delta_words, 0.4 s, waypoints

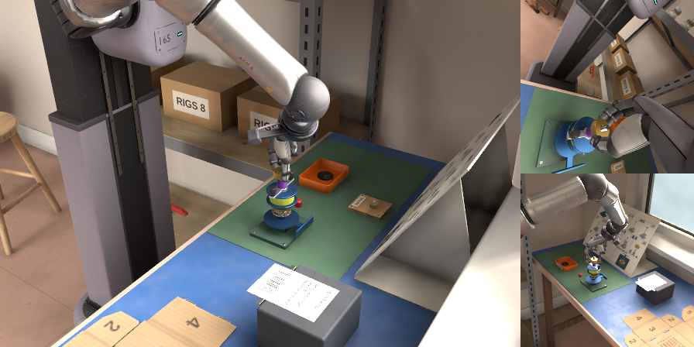R 32 521 892, 1 100 -1, -23 1 97, 23, tips 12 21 104, 20 57 105, 5 57 105, -8 34 50. Base. Camera 652, -1 51 86, 100 1 0

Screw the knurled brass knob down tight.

R right 1 tipaway 1 cw 61 close 15t503515496i499493498m500492497r500501497 B500500500
